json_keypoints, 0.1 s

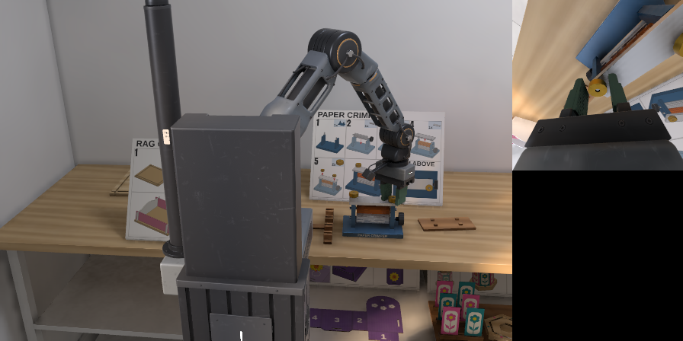R 370 -314 113, 0 0 -100, 58 81 0, 35. Base. Camera -1130 -235 799, 91 19 -37, 19 -98 -4
{"arm": {"points": [370.3, -314.4, 232.6, 353.9, -336.7, 112.6, 386.0, -291.9, 112.6]}, "base": [0.0, 0.0, 0.000]}

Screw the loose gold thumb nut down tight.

{"arm": {"points": [370.4, -314.2, 232.6, 366.9, -341.7, 112.6, 373.2, -287.0, 112.5]}}
